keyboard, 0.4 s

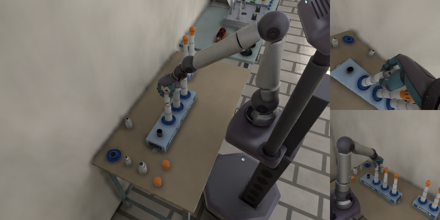R -42 855 818, -1 100 0, -95 -1 32, 19, tips 15 27 124, 24 61 125, 7 62 125, -10 43 55, -22 42 50. Base. Camera 1884, -4 77 64, 100 6 0

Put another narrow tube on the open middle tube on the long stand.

> e1 x16
